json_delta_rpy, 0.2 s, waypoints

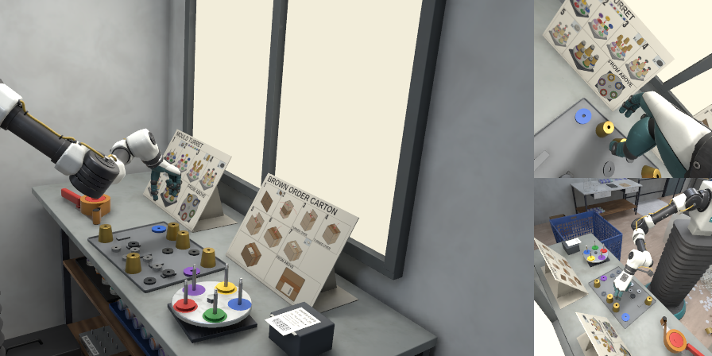R 423 -563 165, 0 0 -100, 78 -63 -1, 56, tips 15 11 124, 24 83 125, 6 82 125, -10 40 66, -21 39 60. Base. Camera -1345 -878 827, 95 -1 -31, 1 -100 7

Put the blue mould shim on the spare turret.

{"arm": {"position": {"x": 20.0, "y": 9.1, "z": -4.4}, "rotation": {"roll": 0.1, "pitch": 0.0, "yaw": 6.0}, "grip": 0.60, "thumb": {"thumb_x": 0.0, "thumb_y": -1.0, "thumb_z": 0.0}, "index": {"index_x": -0.2, "index_y": 0.3, "index_z": 0.2}, "middle": {"middle_x": 0.0, "middle_y": 0.5, "middle_z": 0.1}, "ring": {"ring_x": 0.0, "ring_y": 0.0, "ring_z": -0.8}, "little": {"little_x": -0.2, "little_y": 0.5, "little_z": -0.7}}}
